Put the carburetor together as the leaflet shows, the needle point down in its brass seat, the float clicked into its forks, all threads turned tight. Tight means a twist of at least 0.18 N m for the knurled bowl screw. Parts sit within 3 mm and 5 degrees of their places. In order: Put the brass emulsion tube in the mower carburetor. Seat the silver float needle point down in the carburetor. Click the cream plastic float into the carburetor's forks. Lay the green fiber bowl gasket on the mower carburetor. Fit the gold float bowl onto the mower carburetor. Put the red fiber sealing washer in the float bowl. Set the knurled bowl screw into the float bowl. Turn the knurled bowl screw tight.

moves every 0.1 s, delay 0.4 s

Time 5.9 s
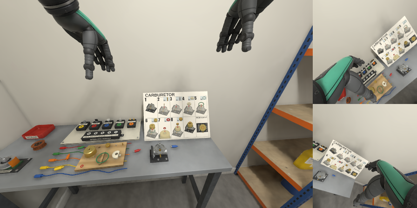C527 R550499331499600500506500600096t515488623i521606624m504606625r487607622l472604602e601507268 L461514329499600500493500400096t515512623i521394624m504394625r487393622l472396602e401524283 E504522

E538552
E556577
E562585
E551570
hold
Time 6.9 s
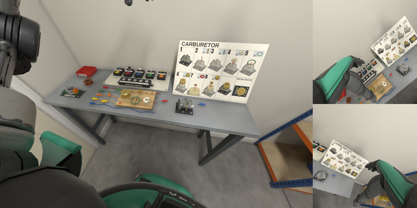C550 R579491315499600500535500594096t515488623i521606624m504606625r487607622l472604602e609499241 L493506339500600500465500406096t515512623i521394624m504394625r487393622l472396602e422516313 E521545

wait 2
Li498500500m500512501r500507501l500501500
Li496500500m500543488r500533498l502518507
Li495500500m501558464r502561474l505549500
Lm502544455r502555453l507562474
Li498500500m502520466r504530452l505543455
Lm501505485r502507473l503515461
Lm500502493r500501492l501500480
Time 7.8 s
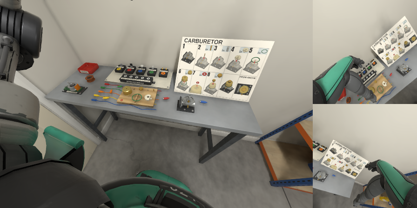C550 R579490315499600500536500593096t515488623i521606624m504606625r487607622l472604602e609499240 L494505339500600500464500407094t515512623i519394624m504411625r487405623l472400604e423515314 E521545

Lm500500495r500500495
R499500500 Lr500499495l501500497
R497502502500500502500 Lr500499497
R493506506501499506500 Lr500500499l500500499
R487511510502499510500
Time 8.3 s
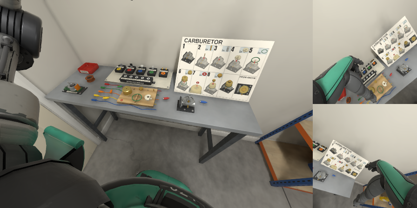C550 R579490315499600500536500593096t515488623i521606624m504606625r487607622l472604602e609499240 L494505339500600500464500407072t515512623i515395624m506457578r490460571l478461563e423515314 E521545

R481516513502499515500
R475519516501500520500
R469521517501500525500
R463522516499501530500e507522505
R459521513497503536500e508524503
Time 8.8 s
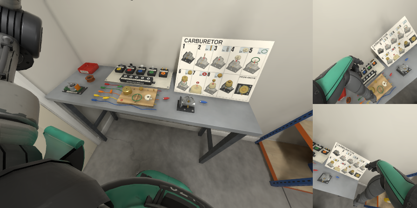C550 R577492316493600501535502594096t515488623i521606624m504606625r487607622l472604602e610501241 L494505339500600500464500407072t515512623i515394624m506456574r490460567l479461560e423515314 E521545

R456518511494505541500
R456514508490506546500
R459507506485508551500
R465501504479509554500
R473496503473510557500
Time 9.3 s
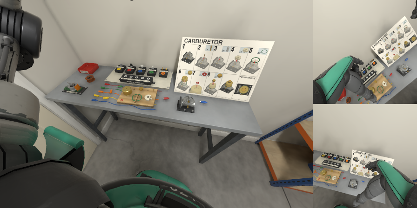C550 R559503324451587501532517593096t515488623i521606624m504606625r487607622l472604602e613512245 L494506339500600500464500407072t515512623i515394624m506456574r490460566l479461560e423515314 E521545

R484492504467510559500
R497491507462510560500
R510495512457509561500
R522502516454508562500e500544484
R532511518452506562500e498543481
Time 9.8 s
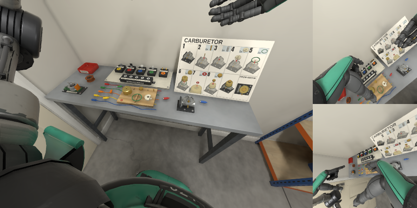C550 R534503328400504500502568574096t515488623i521606624m504606625r487607622l472604602e616532246 L494505339500600500464500407072t515512623i515394624m506456574r490460566l479461560e423515314 E521545

R539523520451504562500e498539477
R542535519452503562500e497535475
R541547517453503561500e495533474
R539556513454503559500e494530473
R535564507457503556500
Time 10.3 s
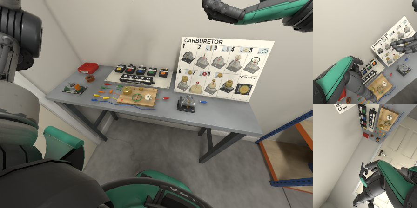C550 R543500337451428549424563517096t515488623i521606624m504606625r487607622l472604602e617554238 L494505339500600500464500407072t515512623i515394624m506456574r490460566l479461560e423515314 E521545

R529568501461504554500
R523569495464506550500
R517567490466507546500
R511562486470508542500
R507556483474508537500e496509479
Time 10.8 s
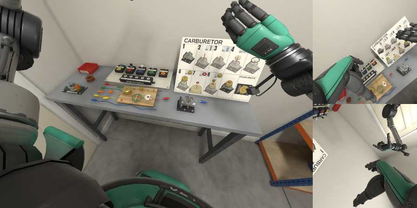C550 R565525347512473596404473505096t515488623i521606624m504606625r487607622l472604602e615569224 L494505339500600500464500407072t515512623i515394624m506456574r490460566l479461560e423516314 E521545

R504549482477508531500e498504482
R502541483480507525500e498502485
R500532485484506520500e497502488
R499524488488505515500e498502491
R499515491492504509500e499501494
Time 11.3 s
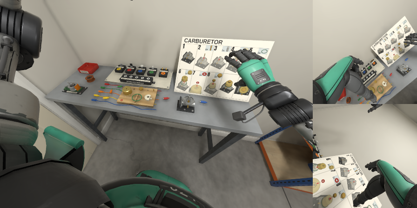C550 R576566340511553584463424553096t515488623i521606624m504606625r487607622l472604602e612577211 L494505339500600500464500407072t515512623i515394624m506456574r490460566l479461560e423515314 E521545

R499507496496502504500
R500502499
hold
hold
hold
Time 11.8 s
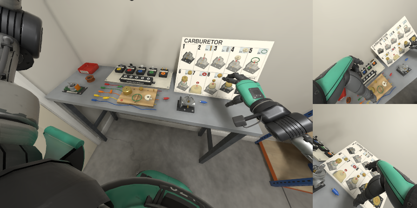C550 R575584332497575566495434575096t515488623i521606624m504606625r487607622l472604602e611579205 L494506339500600500464500407072t515512623i515394624m506456574r490460566l479461560e423516314 E521545

hold
R493507501t500502501i500498501m500498500r500498500l500499501 L500510504500503500500t500498501i500502501e492505498
R486515503t500507501i500493501m500492500r500492500l500495503 L500522509501507499500t500493501i500507501e485513497
R484518504500500501500t500511501i500489501m500488500r500488500l500492504 L498531513501511499500t500488501i500512501e480521496
R486515503t500512500i500487500m500488500r500488500l500492504 L498535515501514499500t500486501i500512500
R490512502t500512500i500489500m500488500r500488500l501492504 L499539515501516498500
R495505501t500512500i500489500m500488500r500488500l501493503 L500538515501517498500i500508500
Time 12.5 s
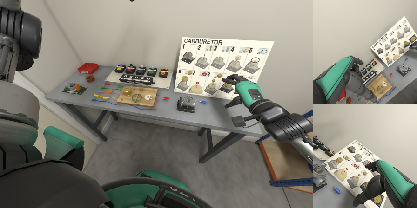C550 R574585332497575566496434575096t515488623i521605624m504606625r487606622l472604602e610580205 L494507340500600500462500407071t515512623i515395624m506456574r490460566l479461560e422516314 E521545

R498502500t500514500i500488500m500488500r500488500l501490502 L499537514501517498500t500497498i500512500
Rt500513500i500488500m500488500r500488500l500488501 L499536514501517498500t500492499i500513500
R500500500t500511500i500488500m500488500r500488500l500489500 L499535514501517498500t500489500i500511500
Rt500509500i500488500m500488500r500488500l499490500 L499535514501517498500t500489500i500512500
Rt500509500i500488500m500488500r500488500l500489500 L499535514501517498500t500490500i500512500
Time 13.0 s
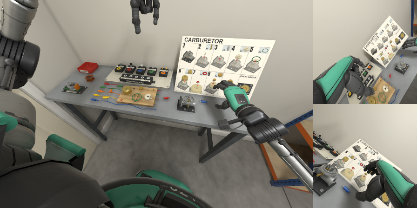C550 R568592333496576565496434575066t515506624i521587625m504587625r488587622l473592608e605586206 L494526347502600501440502420047t515496625i516411625m506456574r490460566l479461560e411528310 E521545

Rt500509500i500487500m500488500r500488500l500489500 L499534514501517498500t500491500i500507500e494510494
Rt500510500i500494500m500493500r500495500l500489500 L499534514501517499500t500490500i500505500
Rt500509500i500494500m500494500r500494500l500495500 L499534514502517499500t500490500
Rt500503499i500496499m500498499l500494500 L500537514501518498500t500497499i500507498r500500499
Rt501514495i499489497m500494498 L499536514501518498500t501485496i502519494m500500497r500500497l500500498
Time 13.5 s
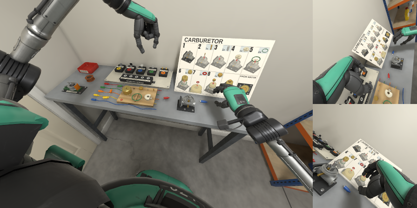C550 R568592333496576565496434575030t515523624i521568626m504568625r488568622l472574610e604586206 L493545355506600502418506444024t515483624i516431626m506456574r490460566l479461560e405538306 E521545

Rt500502500i500499500m500499500 L499538515501517498500t500497500i499500500m500500501r500500499l500501500
Rt501508498i500496499m500498500 L499539515501517499500t501491498i501505499m500500499r500500499l500500499
Rt499494502i501505501m500501501 L500541514501517499500t499505502i498490503m500500502r500500502l500500501
Rt499497502 L500541513502515499500t499504501r500500501
R500500500t499496502i500504501 L500538509501511499500m500500501e511511504
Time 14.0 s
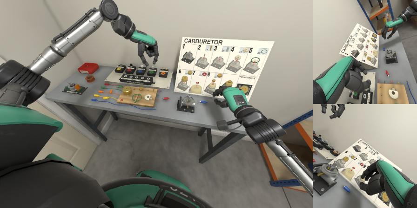C550 R568593333496576565496434575007t515535623i521556625m504559625r488559622l472562610e604587206 L493565363509600501404509473006t515470623i516443624m506456574r490460565l479461559e406545305 E521545

L499534506501507499500
L499527503
L500522500i500499500
L500514500
L500507500
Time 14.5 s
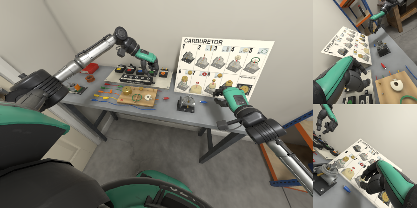C550 R568593333496576565496434575007t515535624i521558625m504558625r488559622l472561610e604587206 L493586370512599499401512501007t515469624i515438625m506456575r490460566l478461560e413553308 E521545

L500502500
hold
hold
L499500500
hold
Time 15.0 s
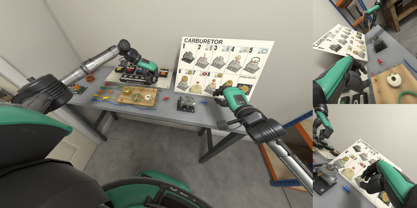C550 R568593333496575565496434575008t515535624i521558625m504558625r488559622l472561610e604587206 L493596371512599500401512504008t515470624i515437625m506456575r490460566l478461560e414556308 E521545

L500500500
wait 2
L501507498500501500500
L501515497
L501521497
L501522498500501500500
L501520498
L501516499
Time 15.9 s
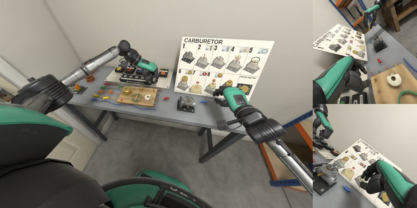C550 R568593333496575565496434575008t515535624i521558625m504558625r488559622l472561610e604587206 L493598370512599500401512504008t515470624i515437625m506456575r490460566l478461560e414557308 E521545

L500510500
L499505500
hold
L500500499
hold
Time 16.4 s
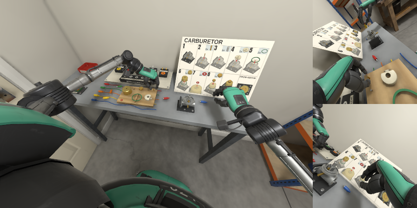C550 R568593333496576565496434575008t515535624i521558625m504558625r488559622l472561610e604587206 L494608369512599499401512505008t515470624i515437625m506456575r490460566l478461560e415561307 E521545

L500500500
hold
hold
Lt500498500i500502500
Lt500496500i500505500
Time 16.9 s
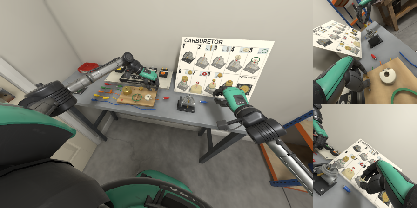C550 R568593333496575565496434575008t515535624i521558625m504558625r488559622l472561610e604587206 L493610369512599499401512505008t515470624i515437625m506456575r490460566l478461560e415561307 E521545

L501498500t500496500
Lt500496500i500505500
Lt500496500i500505500
Lt500496500i501505500
Lt500496500i501505500
Lt500499500i500502500
Lt501496499i501505498m500500499
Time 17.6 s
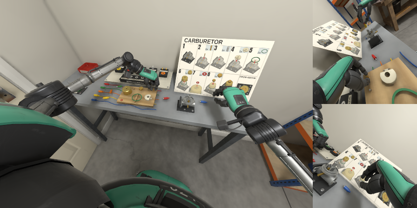C550 R568593333496575565496434575008t515535624i521558625m504558625r488559622l472561610e604587206 L494610369512599499401512505001t515465624i516443626m506456575r490460566l478461560e415561307 E521545

Lt501492497i501510496m500500497r500500498l501500498
Lt501489496i502511495r500500497
L499494500m500500497r500500497l501500497
L500487499t501489496i502511496m500500497r500500497
L501478499m500500497r500500497l501500497
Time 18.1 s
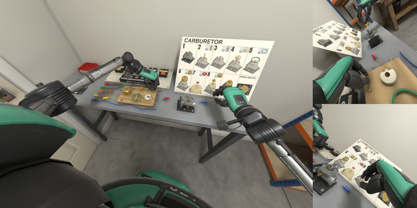C550 R568593333496575565496434575008t515535624i521558625m504558625r488559622l472561610e604587206 L494610369512599499401512505000t515463624i516446626m506456574r490460566l479461560e415561307 E521545

L503472498t501493498i501508498m500500497r500500497e497488503
L511466494t501496499i500505498m500500497r500500497l500500498
L521465487i501505498m500500497r500499498l500499499
L535472479t502495499
L546479473r499498500l500499500
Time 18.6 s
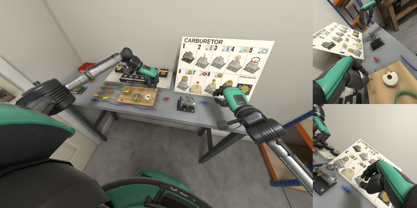C550 R568593333496575565496434575008t515535624i521558625m504558625r488559622l472561610e604587206 L494603369512599499401512505000t515462624i517447625m506456569r490460561l479461555e415560307 E521545

L552485469
L552486469e520498510
L548488471
L542489474m500500501
L537492477
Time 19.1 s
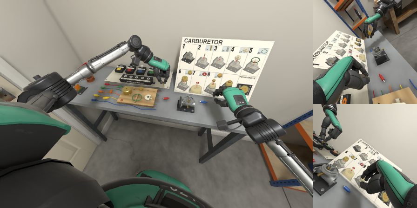C550 R568593333496576565496434575008t515535624i521558625m504558625r488559622l472561610e604587206 L511588359512599499401512505000t515463624i517447625m506456566r490459559l479460554e417556310 E521545

L532495480
L523504486
L514510491
L506510496
L502506499
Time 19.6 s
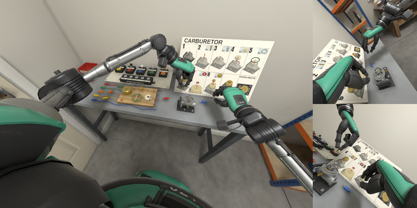C550 R568593333496575565496434575008t515535624i521558625m504558625r488559622l472561610e604587206 L534583345512599499401512505000t515463624i517446625m506456567r490459559l479460554e429556315 E521545

L500503500
L499502500
hold
hold
hold
